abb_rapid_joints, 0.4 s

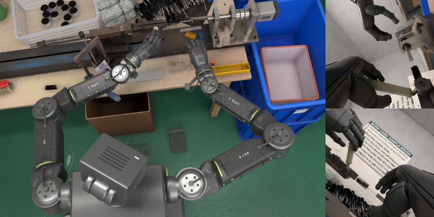R joints 97 75 -109 117 -19 -31 108, 614 -290 938, 74 17 -65, 63 14 76, 31, tips 12 18 104, 18 61 105, 3 62 105, -10 62 102, -23 64 92. L joints 76 15 -83 85 -34 -23 40, 664 -150 983, 97 -23 -11, 17 90 -39, 27, tips 13 -20 104, 18 -59 105, 3 -60 106, -10 -59 102, -23 -61 92. Torso joints 586. Base. Camera 0 -175 1983, 34 1 -94, -8 -100 -4
T_ROB_R: MoveAbsJ [96.7,74.8,-108.7,116.9,-19.1,-30.8,107.8], vmax, fine, tool0;
T_ROB_R: g_MoveTo 31.4;
T_ROB_R: Set_thumb [12.0,17.6,104.1];
T_ROB_R: Set_index [17.6,61.4,105.0];
T_ROB_R: Set_middle [3.4,61.8,104.8];
T_ROB_R: Set_ring [-10.4,62.4,102.3];
T_ROB_R: Set_little [-23.0,63.9,91.7];
T_ROB_L: MoveAbsJ [76.1,14.8,-82.6,85.0,-33.9,-22.7,40.0], vmax, fine, tool0;
T_ROB_L: g_MoveTo 26.8;
T_ROB_L: Set_thumb [12.7,-20.3,104.3];
T_ROB_L: Set_index [17.7,-59.1,105.2];
T_ROB_L: Set_middle [3.3,-60.2,106.3];
T_ROB_L: Set_ring [-10.5,-58.7,102.3];
T_ROB_L: Set_little [-23.2,-61.1,92.0];
Set_torso [586.5];
Set_base [0.0,0.0,0.0];

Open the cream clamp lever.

T_ROB_R: MoveAbsJ [96.7,74.8,-108.7,116.9,-19.2,-30.8,107.8], vmax, fine, tool0;
T_ROB_R: g_MoveTo 31.7;
T_ROB_R: Set_thumb [12.1,17.2,104.1];
T_ROB_R: Set_index [17.6,61.7,104.9];
T_ROB_R: Set_middle [3.4,62.1,104.9];
T_ROB_R: Set_ring [-10.4,62.3,102.3];
T_ROB_R: Set_little [-23.0,63.7,91.7];
T_ROB_L: MoveAbsJ [58.7,14.8,-65.7,86.0,-57.8,-16.6,50.5], vmax, fine, tool0;
T_ROB_L: g_MoveTo 23.8;
T_ROB_L: Set_thumb [12.8,-20.4,104.7];
T_ROB_L: Set_index [17.7,-57.6,104.7];
T_ROB_L: Set_middle [4.0,-55.6,104.4];
T_ROB_L: Set_little [-23.2,-61.0,92.0];
Set_base [-0.1,0.0,0.0];
